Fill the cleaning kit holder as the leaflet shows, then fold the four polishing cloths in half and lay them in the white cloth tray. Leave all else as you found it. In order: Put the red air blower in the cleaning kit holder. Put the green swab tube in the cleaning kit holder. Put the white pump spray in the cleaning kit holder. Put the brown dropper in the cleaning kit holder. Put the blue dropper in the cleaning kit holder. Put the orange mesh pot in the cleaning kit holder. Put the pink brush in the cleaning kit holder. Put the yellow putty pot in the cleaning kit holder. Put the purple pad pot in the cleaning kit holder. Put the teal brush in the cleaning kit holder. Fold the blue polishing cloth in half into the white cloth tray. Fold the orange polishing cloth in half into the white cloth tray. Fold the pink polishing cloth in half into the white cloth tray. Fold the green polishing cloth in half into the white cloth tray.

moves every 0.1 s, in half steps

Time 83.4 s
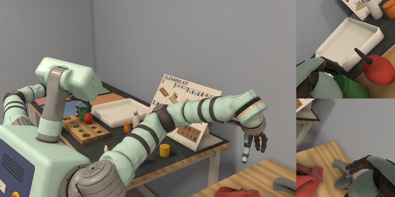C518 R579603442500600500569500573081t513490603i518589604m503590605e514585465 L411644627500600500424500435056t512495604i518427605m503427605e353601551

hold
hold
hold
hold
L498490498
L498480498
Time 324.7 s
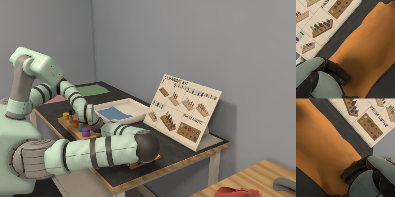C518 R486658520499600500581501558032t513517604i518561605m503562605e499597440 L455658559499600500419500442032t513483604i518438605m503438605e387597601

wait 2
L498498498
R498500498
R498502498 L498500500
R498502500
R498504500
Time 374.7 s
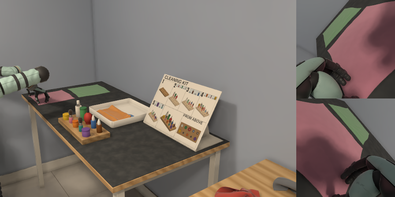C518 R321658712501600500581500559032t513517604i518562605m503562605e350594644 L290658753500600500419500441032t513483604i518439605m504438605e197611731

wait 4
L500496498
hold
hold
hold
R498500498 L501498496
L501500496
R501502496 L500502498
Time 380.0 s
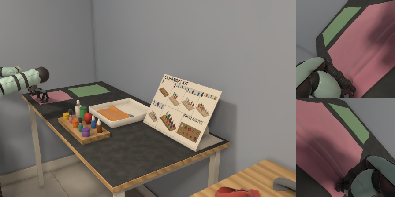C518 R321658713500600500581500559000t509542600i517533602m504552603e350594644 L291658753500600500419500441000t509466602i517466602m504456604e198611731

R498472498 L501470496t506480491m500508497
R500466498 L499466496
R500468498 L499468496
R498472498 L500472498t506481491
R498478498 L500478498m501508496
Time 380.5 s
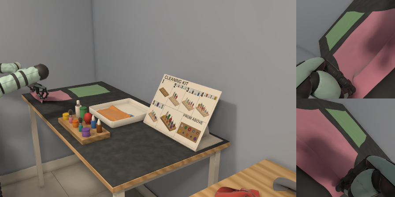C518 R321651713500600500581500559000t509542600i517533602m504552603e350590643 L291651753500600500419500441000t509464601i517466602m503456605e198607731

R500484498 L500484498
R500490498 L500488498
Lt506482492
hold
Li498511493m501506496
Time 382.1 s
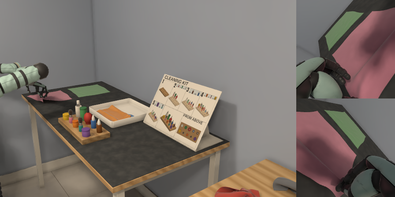C518 R321649713500600500581500559000t509542600i517533602m504552603e350589642 L291652752500600500419500441037t512485604i518436605m504436605e197608731

L499508494
L499508496
L499508496
L499510496
L499510496
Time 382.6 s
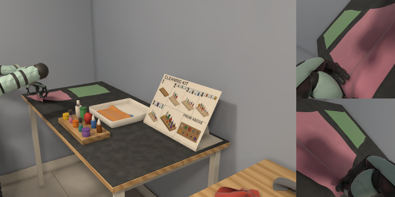C518 R321649713500600500581500559000t509542600i517533602m504552603e350589642 L291656751500600500419500441038t513486604i518435605m503435605e197610731

L499508496
L501506496
L501504496
R500496498
hold
hold
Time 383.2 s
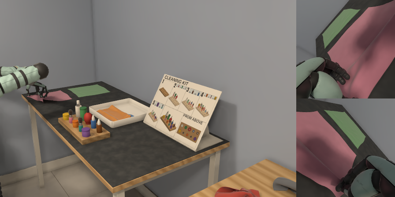C518 R321649713500600500581500559000t509542600i517533602m504552603e350589642 L291658751500600500419500441038t513486604i518435605m503435605e197611731

hold
hold
L498498498
L498500498
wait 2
L500498498
hold
L500500498
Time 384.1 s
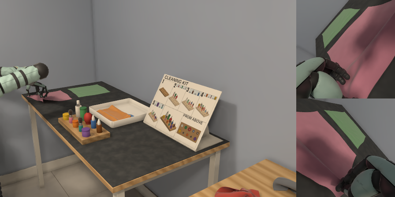C518 R321649713500600500581500559000t509542600i517533602m504552603e350589642 L291658751500600500419500441038t513486604i518435605m503435605e197611731

hold
hold
L498498498
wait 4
Lt500497500i500503500m500502500
Lt500495500i500505500m500505500
L498500498t500495500
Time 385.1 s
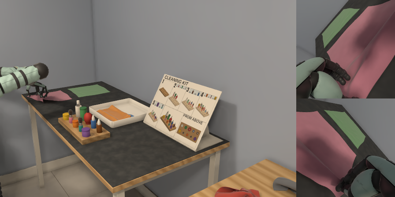C518 R321649713500600500581500559000t509542600i517533602m504552603e350589642 L291659751500600500419500441034t513484604i518438605m503438605e197612731

Lt500495500i500505500m500505500
L500500498t500495500i500505500m500505500
Lt500495500i500505500m500505500
Lt500494500i500505500m500505500
Lt500499500i500505500m500505500
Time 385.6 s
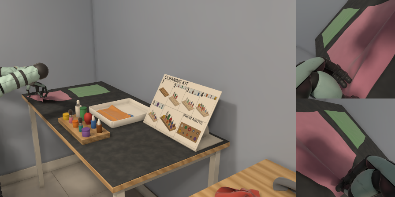C518 R321649713500600500581500559000t509542600i517533602m504552603e350589642 L291658751500600500419500441026t513483605i518445605m503445605e197612731

Li500505500m500505500
Li500505500m500505500
Li500505500m500505500
Li500506500m500505500
L498500498i500506500m500506500
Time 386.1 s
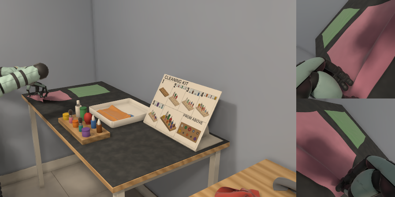C518 R321649713500600500581500559000t509542600i517533602m504552603e350589642 L291658751500600500419500441021t512484605i518451606m503451606e197612731

Li500507499m500506499
Li500504499m500506500
L499500496m500505500
Lm500505500
Lt500494499i500504499m500501499
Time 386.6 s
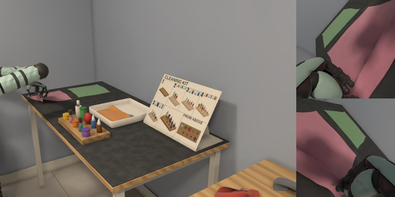C518 R321649713500600500581500559000t509542600i517533602m504552603e350589642 L291658751500600500419500441014t513483605i518454606m503458606e197612731

Lt501487498i499508498m501503498
L498500498t502480495i499512495m501505497
L498500498t502478494i499514494m501506497
L498500498i499511495m500505498
L500500498m500505498
Lt501484495m500506498
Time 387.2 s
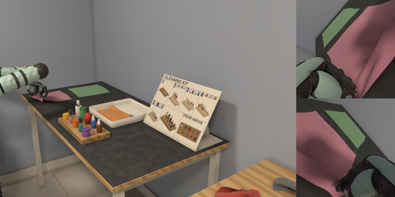C518 R321649713500600500581500559000t509542600i517533602m504552603e350589642 L291659751500600500419500441000t514472604i519462604m504462604e197612731

L500502498t501483494i497510495
Lm500506497
Lm500507497
Lt501482494i497510495
L498500498t501483494i498508496
hold
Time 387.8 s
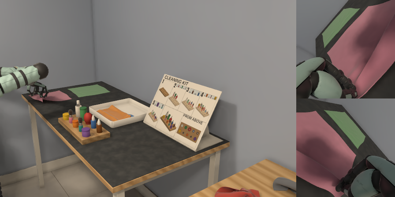C518 R321649713500600500581500559000t509542600i517533602m504552603e350589642 L290659751500600500419500441000t514471604i518465603m506462605e197612731

hold
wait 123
L501500496
L501496496
L503490496
L503482496
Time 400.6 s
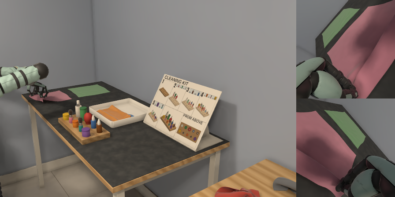C518 R321649713500600500581500559000t509542600i517533602m504552603e350589642 L291658751500600500419500441000t515472604i517465603m506462605e197611731

L501476496
L501476496
L500476498
L500476498500500502500
L500478498
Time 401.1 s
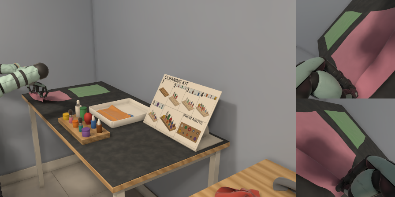C518 R321649713500600500581500559000t509542600i517533602m504552603e350589642 L291652751500600500419500441000t515472604i517465603m506462605e198608731

L500480498
L500484498
L500490498
L500494498
hold
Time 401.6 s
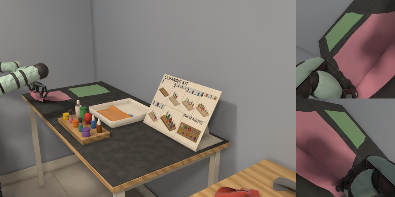C518 R321649713500600500581500559000t509542600i517533602m504552603e350589642 L291649751499600500419499441000t515472604i517465603m506462605e198607731

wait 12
R498494498 L499492496
R498488498 L499486496
R499482496 L498480498
R499476496 L499472496
R499466494 L497462493
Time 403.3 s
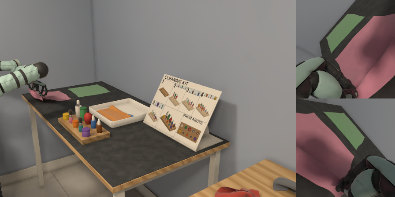C518 R321646712500600500581500559000t509542600i517533602m504552603e349587642 L291646751499600500419499441000t515472604i517465603m506462605e198605731

R497458493 L495454491502500498500
R497452491 L494448489
R500448490 L493444484
R500448486498494500500 L494444479500494500500
R500448486498490500500 L492446474500488500500
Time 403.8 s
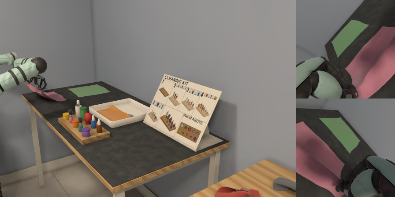C518 R321633710500600500580500560000t509542600i517533602m504552603e350579638 L290632748500600501420501440000t515472604i517465603m506462605e197598730

R501446484500488500500 L491448472500488500500
R501446482500488500500 L491450472500488502500
R503448482500488500500 L491450470498488502500
R503448482500488500500 L491448470498490500500
R501448482500490500500 L491450470500490500500
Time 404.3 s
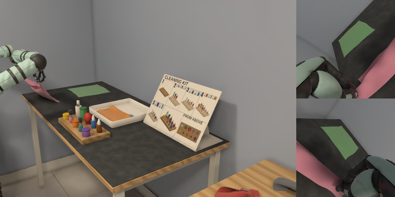C518 R321619706500600500572500569000t509542600i517533602m504552603e352574631 L287619740500600500428500431000t515472604i517465603m506462605e196588729

R501448482500490500500 L491450470500490500500
R501448482500488500500 L491450468500490500500
R503448480500488500500 L491450470500488500500
R503446480500490500500 L491448470500488502500
R501448482500490500500 L491448468500490502500
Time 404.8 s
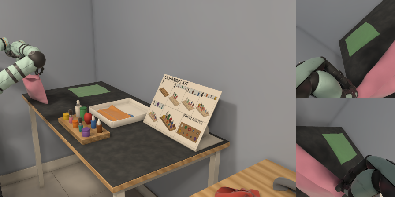C518 R322605701500600500565500576000t509542600i517533602m504552603e353569624 L285605732500600500436500424000t515472604i517465603m506462605e197578725

R501448482500490500500 L491450470500490500500
R503450484500490500500 L491450472500490500500
R503452484500490500500 L491454472500490500500
R500458486500490500500 L492458474500492500500
R500466488500492500500 L494464479500494500500
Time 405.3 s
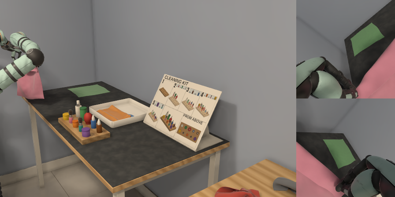C518 R323593697500600500556500583000t509542600i517533602m504552603e354565619 L283593725500600500443500418000t515472604i517465603m506462605e198568721

R500472490500496500500 L495472485500494500500
R499482494500498500500 L496480489
R499488496500498500500 L495488491500498500500
hold
L498496498
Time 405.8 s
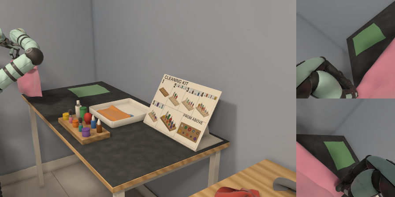C518 R323589696500600500554500584000t509542600i517533602m504552603e354564618 L282589722500600500445500416000t515472604i517465603m506462605e198565719

hold
hold
hold
hold
hold
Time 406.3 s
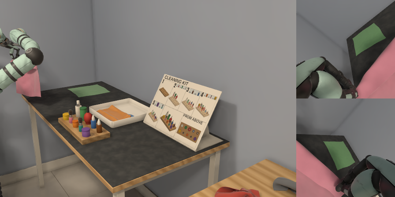C518 R323589696500600500554500584000t509542600i517533602m504552603e354564618 L282589722500600500445500416000t515472604i517465603m506462605e198564719

hold
hold
hold
hold
hold
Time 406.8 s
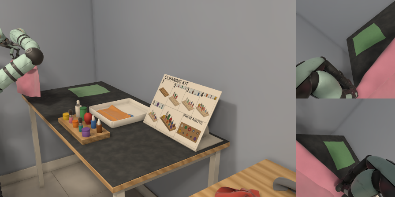C518 R323589696500600500554500584000t509542600i517533602m504552603e354564618 L282589722500600500445500416000t515472604i517465603m506462605e198565719

hold
hold
hold
hold
hold
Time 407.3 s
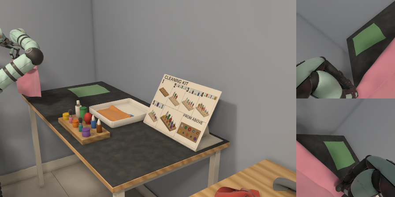C518 R323589696500600500554500584000t509542600i517533602m504552603e354564618 L282589722500600500445500416000t515472604i517465603m506462605e198565719

hold
hold
hold
hold
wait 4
B501499499
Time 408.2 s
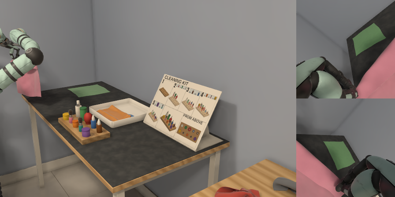C518 R323589696500600500554500584000t509542600i517533602m504552603e354564618 L282589722500600500445500416000t515472604i517465603m506462605e198565719

B507495492
B517488480
B528481467
B537474455
B543468447
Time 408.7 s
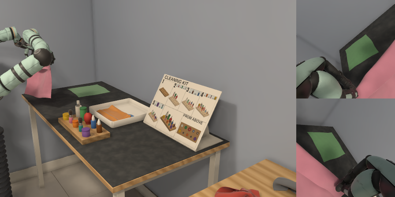C518 R350589691500600500564500577000t509542600i517533602m504552603e369565611 L312589722500600500436500423000t515472604i517465603m506462605e224565727

B547465443
B548465442
B545467445
B540470450
B533476459
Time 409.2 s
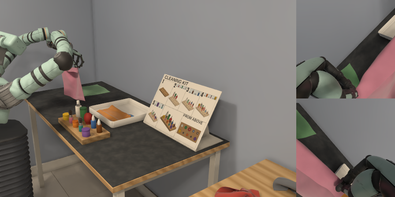C518 R397589673499600500578500562000t509542600i517533602m504552603e397564590 L366589711500600500421500438000t515472604i517465603m506463605e280564734

B525483471
B514491484
B504494495
B499487500
L494494497 B499475501
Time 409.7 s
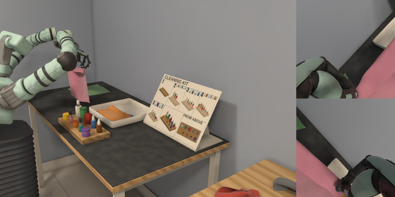C518 R405588666501600499581500559000t509542600i517533602m504552603e406564582 L375588705501600500419501441000t515472604i517465603m506463605e297564732

B499463500
B499453500
B500446500
B500441500
B499440500
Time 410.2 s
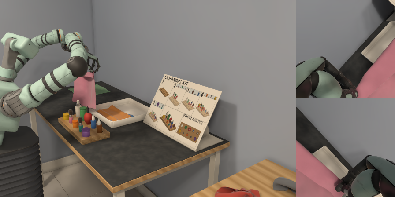C518 R424589642500600500581500559000t509542600i517533602m504552603e422564560 L395589681500600500419500442000t515472604i517465603m506463605e313564710

B499441499
B499446499
B500453500
B500463500
B500476499
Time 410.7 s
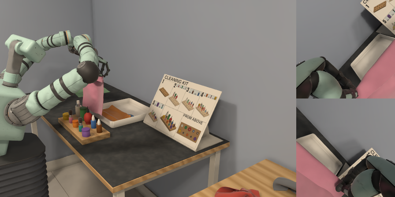C518 R439589621499600500581500559000t509542600i517533602m504552603e438564538 L410589660500600501419500442000t515472604i517465603m506463605e329565688

B500489499
hold
hold
hold
hold
